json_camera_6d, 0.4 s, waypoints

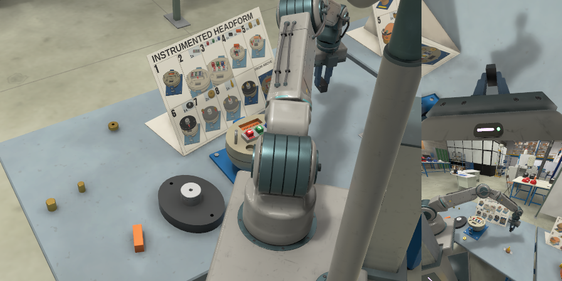R 343 -184 1703, 0 75 66, 96 -19 22, 21. Base. Camera 1079, 1 -75 -66
{"arm": {"position": [0.343, -0.184, 1.703], "rotation": [-0.292, -0.634, 0.716, 0.956, -0.193, 0.219], "gripper": 0.021}, "base": [0.000, 0.000, 0.000]}

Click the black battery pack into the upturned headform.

{"arm": {"position": [0.343, -0.187, 1.700], "rotation": [-0.292, -0.633, 0.717, 0.957, -0.193, 0.219], "gripper": 0.000}, "base": [0.000, 0.000, 0.000]}
